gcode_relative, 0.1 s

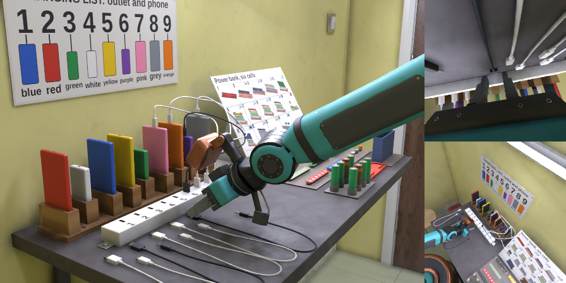R 615 161 25, 76 20 -62, -26 97 0, 30. Base. Camera -55 753 384, 71 -67 -23, -69 -73 -1

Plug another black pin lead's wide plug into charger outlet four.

G91 G1 X0.1 Y0.3 Z-0.7 A0.0 B-0.1 C0.2 S29.7
